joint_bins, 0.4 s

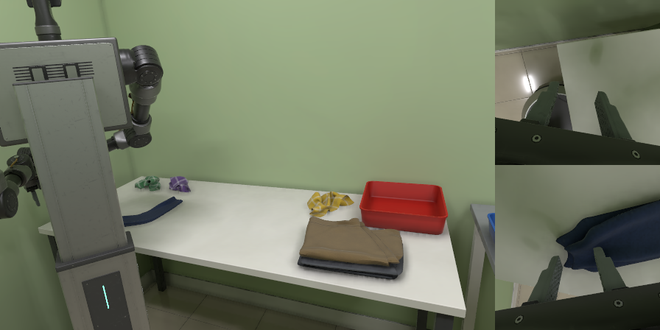R joints 45 -1 -94 77 -76 -43 3, 331 1 36, -1 -3 -100, -31 -95 3, 44. L joints -1 2 -13 112 -8 -99 42, 426 180 132, 21 0 -98, 34 -94 8, 50. Torso joints 932. Base. Camera -1159 -72 636, 88 -38 -30, -42 -91 -8

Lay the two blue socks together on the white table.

128 123 117 112 141 135 118 102 128 128 128 128 128 128 128 116 128 128 128 128
